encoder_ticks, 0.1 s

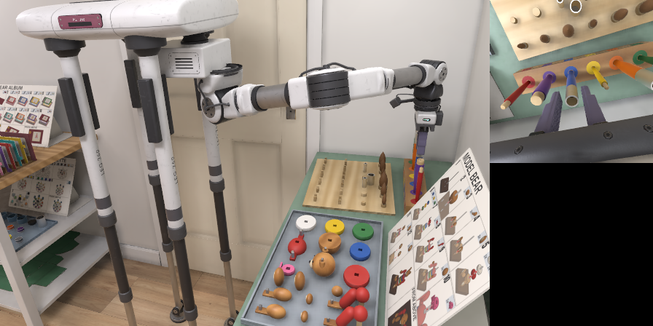R joints 27 104 -96 83 -76 86 -125, 804 145 166, 0 1 -100, 1 100 1, 31. Torso joints 643. Base. Camera 685 -1002 615, -33 85 -41, 94 33 -6
2361,3226,960,2995,1187,3023,625,31,643,0,0,2048

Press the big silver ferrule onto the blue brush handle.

2361,3227,961,2996,1188,3023,626,31,643,0,0,2048
